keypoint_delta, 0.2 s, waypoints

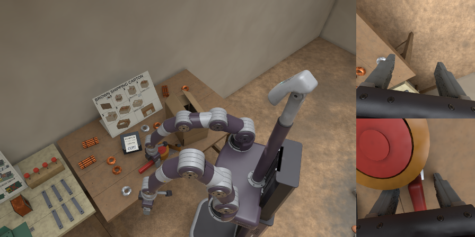R -163 1472 822, 0 100 0, 67 0 -75, 65. L -154 1262 473, -12 99 2, -12 1 -99, 75. Base. Camera 1494, -1 78 62, 100 1 0

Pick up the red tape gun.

R500501500527500470474500530 L500500500 B500500500
